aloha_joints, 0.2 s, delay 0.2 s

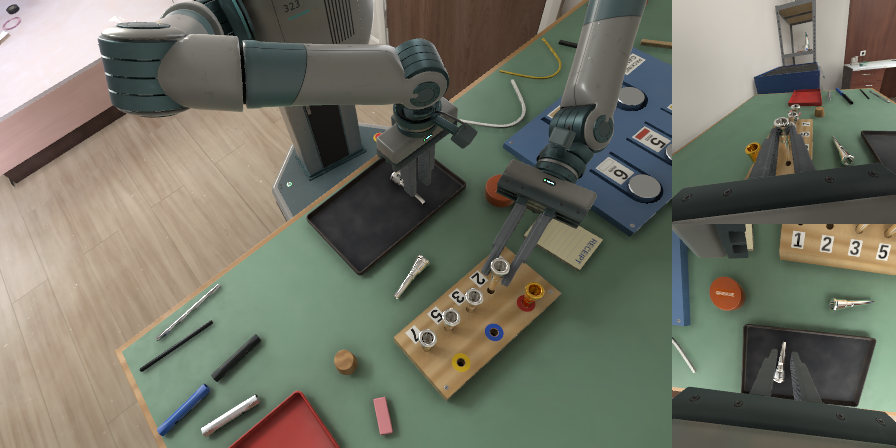R joints 122 16 -115 101 -61 71 -116, 557 -27 63, -1 0 -100, 17 -99 -1, 24. L joints 111 25 -131 87 -114 -19 42, 784 -30 105, 43 -87 -26, -90 -45 1, 20. Torso joints 541. Camera 944 -270 735, -50 9 -86, 45 88 -17
[1.936, 0.441, -2.291, 1.524, -1.989, -0.340, 0.734, 0.16, 2.126, 0.284, -2.001, 1.765, -1.069, 1.248, -2.028, 0.19, 0.541]

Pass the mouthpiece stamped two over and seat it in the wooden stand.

[1.927, 0.442, -2.286, 1.522, -1.984, -0.333, 0.726, 0.00, 2.122, 0.283, -2.003, 1.772, -1.078, 1.239, -2.023, 0.19, 0.541]
